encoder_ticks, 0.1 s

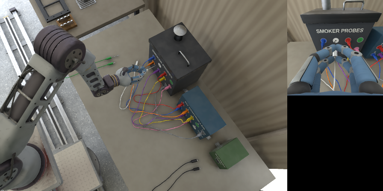R joints -25 62 118 23 -69 89, 752 193 197, 94 3 -35, 4 -100 1, 0, tips 19 -4 148, 18 7 148, -18 8 148, -18 -9 147. Torso joints 615. Base. Camera 538 -224 1175, 15 29 -95, 88 -47 0
1762,2751,3389,2311,1259,3065,0,19,-4,148,18,7,148,-18,8,148,-18,-9,147,615,0,0,2048

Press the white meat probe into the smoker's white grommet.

1772,2771,3371,2301,1256,3066,0,19,8,142,18,-11,139,-18,-8,140,-18,7,140,615,0,0,2048
